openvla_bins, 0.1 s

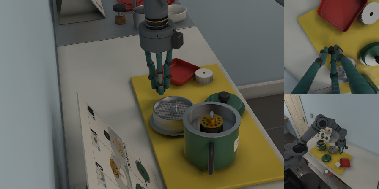R 54 -24 1387, 7 83 56, 86 -33 39, 27. Base. Camera 815, -6 -83 -56

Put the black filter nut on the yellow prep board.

128 132 132 128 128 128 31 128 128 128
